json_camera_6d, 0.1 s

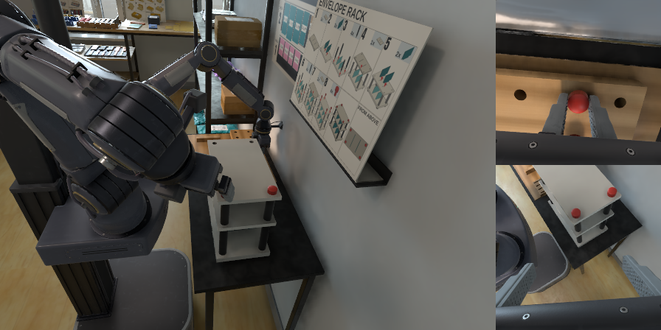R -89 37 491, 9 33 94, 96 23 -18, 110. L 55 -47 1297, -9 80 59, 21 59 -78, 26. Base. Camera 772, 9 -80 -59
{"right": {"position": [-0.089, 0.037, 0.491], "rotation": [0.278, -0.913, 0.298, 0.956, 0.234, -0.175], "gripper": 0.110}, "left": {"position": [0.055, -0.047, 1.297], "rotation": [0.975, -0.054, 0.218, 0.206, 0.593, -0.779], "gripper": 0.026}, "base": [0.000, 0.000, 0.000]}

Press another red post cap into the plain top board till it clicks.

{"right": {"position": [-0.089, 0.037, 0.491], "rotation": [0.279, -0.913, 0.297, 0.956, 0.235, -0.175], "gripper": 0.110}, "left": {"position": [0.055, -0.048, 1.296], "rotation": [0.975, -0.054, 0.218, 0.206, 0.593, -0.779], "gripper": 0.000}, "base": [0.000, 0.000, 0.000]}
